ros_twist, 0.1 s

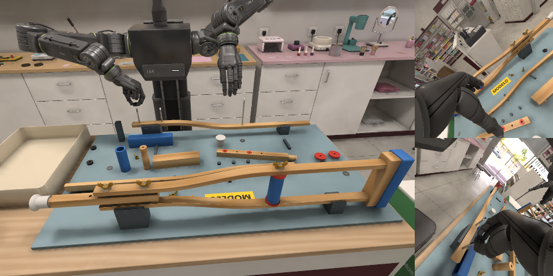R 387 -90 183, 0 0 -100, 1 100 0, 14, tips 13 24 105, 20 51 106, 5 51 105, -9 36 47, -18 35 42. L 536 227 291, 0 0 -100, -100 0 0, 81, tips 13 10 103, 18 -89 104, 3 -90 105, -11 -90 102, -24 -88 86. Base. Camera 1208 128 551, -83 5 -55, 7 100 -1

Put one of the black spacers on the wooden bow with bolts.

right_twist: {linear: {x: 0.000, y: 0.002, z: -0.035}, angular: {x: 0.07, y: 0.07, z: 0.00}}
right_gripper: {position: 0.000}
right_thumb: {thumb_x: 0.000, thumb_y: 0.000, thumb_z: 0.000}
right_index: {index_x: 0.000, index_y: 0.000, index_z: 0.000}
right_middle: {middle_x: 0.000, middle_y: 0.000, middle_z: 0.000}
right_ring: {ring_x: 0.000, ring_y: 0.000, ring_z: 0.000}
right_little: {little_x: 0.000, little_y: 0.000, little_z: 0.000}
left_twist: {linear: {x: 0.000, y: 0.000, z: 0.000}, angular: {x: 0.00, y: 0.00, z: 0.00}}
left_gripper: {position: 0.081}
left_thumb: {thumb_x: 0.000, thumb_y: 0.000, thumb_z: 0.000}
left_index: {index_x: 0.000, index_y: 0.000, index_z: 0.000}
left_middle: {middle_x: 0.000, middle_y: 0.000, middle_z: 0.000}
left_ring: {ring_x: 0.000, ring_y: 0.000, ring_z: 0.000}
left_little: {little_x: 0.000, little_y: 0.000, little_z: 0.000}
cmd_vel: {linear: {x: 0.000, y: 0.000}, angular: {z: 0.00}}
